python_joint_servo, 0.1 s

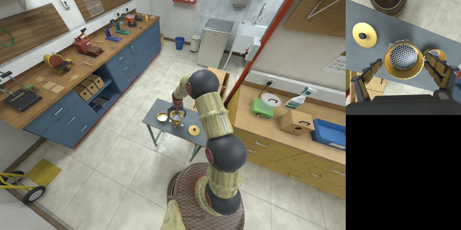R joints -17 32 29 86 0 33 17, 604 179 135, -1 0 -100, 0 100 0, 124. Torso joints 407. Camera 50 197 1025, 54 2 -84, 4 -100 0
arm.servo_j([-0.301, 0.562, 0.504, 1.495, 0.002, 0.584, 0.305])
arm.gripper.move(0.124)
torso.move(0.407)

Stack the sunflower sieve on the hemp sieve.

arm.servo_j([-0.310, 0.530, 0.483, 1.500, 0.000, 0.633, 0.298])
